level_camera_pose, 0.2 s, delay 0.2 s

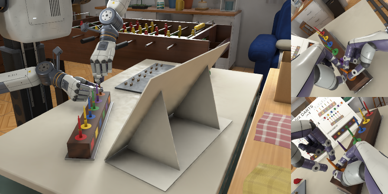R -172 375 945, 94 27 18, 19 0 -98, 0, tips 16 37 124, 16 54 125, 7 44 64, -10 43 57, -22 42 52. L -165 338 947, 0 100 0, 25 0 97, 4, tips 15 -33 124, 16 -61 126, 7 -43 74, -10 -40 66, -22 -39 60. Base. Camera 448, 0 40 92, 100 0 0
R457594486594527518519500402000t500500500i500500500m500500500r500500500l500500500 L459585487500600500525500597004t500500500i500500500m500500500r500500500l500500500 B500500500

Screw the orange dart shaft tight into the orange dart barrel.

R457594486594527518519500402004t500495500i499506500m500500499r500500499l500500499
